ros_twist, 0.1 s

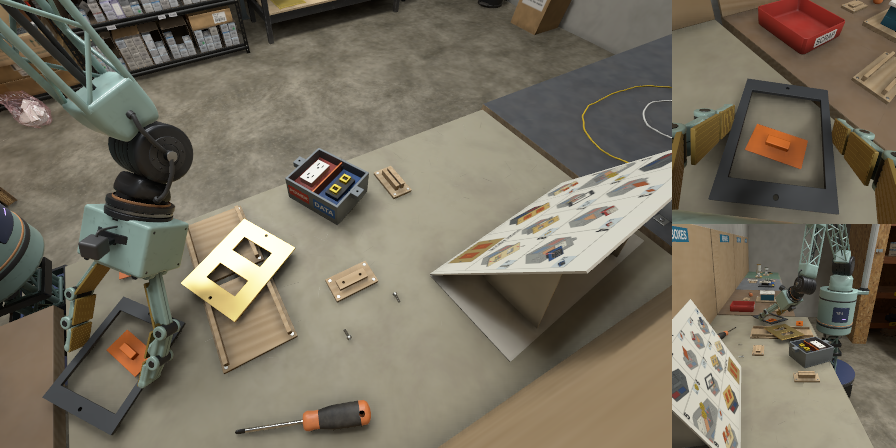R 416 -536 33, -56 -50 -66, -67 74 1, 135. Base. Camera 689 -809 570, 25 52 -82, 89 -45 -1

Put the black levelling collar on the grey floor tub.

twist: {linear: {x: 0.016, y: -0.002, z: 0.175}, angular: {x: 0.00, y: 0.00, z: 0.00}}
gripper: {position: 0.121}
cmd_vel: {linear: {x: 0.000, y: 0.000}, angular: {z: 0.00}}
